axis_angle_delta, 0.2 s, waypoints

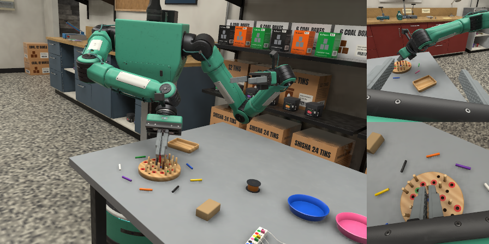R 728 234 62, 73 9 -68, 12 -99 0, 4. L 373 452 246, 57 -81 -9, -81 -56 -17, 110. Camera 1543 432 435, -94 -16 -31, -19 98 7

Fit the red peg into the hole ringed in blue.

right position: 0.0 0.1 -0.1; rotation: 0.89 0.37 -0.27 0.1; gripper: 0.0
left position: 0.0 0.0 0.0; rotation: 0.67 -0.74 -0.06 0.1
